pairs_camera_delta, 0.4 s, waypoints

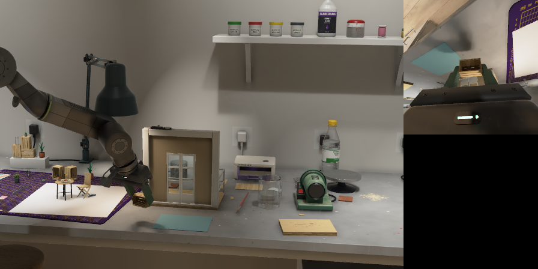R -176 185 1748, 26 76 59, -84 -12 53, 50. Base. Camera 624, 1 -98 -21

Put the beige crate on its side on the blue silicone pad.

position x=+86 y=+6 z=+3 rotation rx=-0.2 ry=+5.4 rz=+0.9 grip=-3 | base forward=+0 left=+0 turn_left=+0.0
